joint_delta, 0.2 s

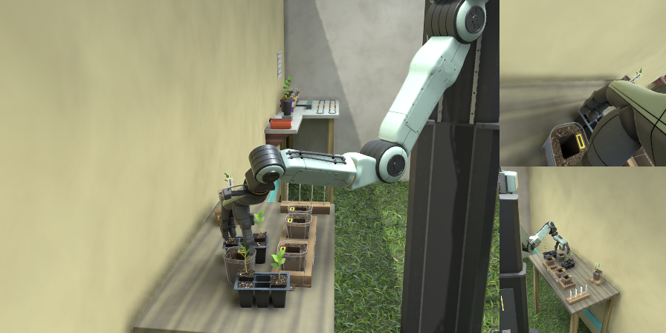R joints 32 28 76 -38 -100 81, 508 -416 116, 0 0 -100, -52 -85 0, 98, tips 19 -3 149, 31 114 150, 8 115 150, -14 48 80. Torso joints 708. Base. Camera 1457 215 633, -82 -51 -27, -52 85 -3

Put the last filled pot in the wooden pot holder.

R500496461504535526499t500501500i500500500m500499500r500501500 B500500500
